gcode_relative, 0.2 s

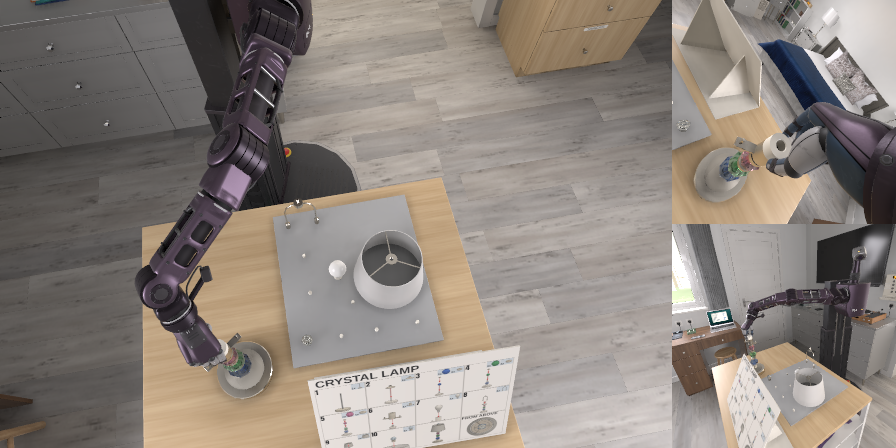R 43 -773 281, 0 0 -100, 66 -75 0, 18, tips 13 18 105, 13 60 106, 5 36 62, -8 33 55, -18 32 50. Base. Camera 324 -924 1248, -8 42 -91, 99 12 -3

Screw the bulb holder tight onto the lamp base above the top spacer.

G91 G1 X-1.0 Y-1.4 Z0.2 A-0.1 B0.0 C-12.4 S1.0
M100 (thumb) 0.6 14.5 -3.7
M100 (index) 1.9 -14.3 -4.9
M100 (middle) 1.1 -0.2 -3.3
M100 (ring) 0.0 0.0 -2.1
M100 (little) -0.2 0.0 -2.1
